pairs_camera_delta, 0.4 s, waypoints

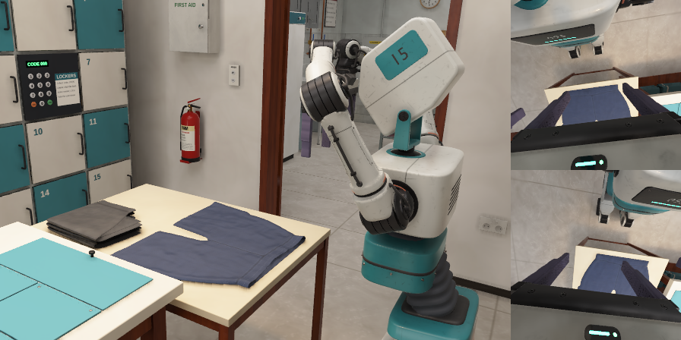R 282 -130 1535, -3 96 29, -51 24 -83, 128. L 169 -62 1298, -3 96 29, -51 24 -83, 128. Base. Camera 725, 3 -96 -29

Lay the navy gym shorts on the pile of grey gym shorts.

R: position x=+0 y=+0 z=+0 | L: position x=-1 y=+0 z=+0 | base forward=+9 left=+0 turn_left=-0.6
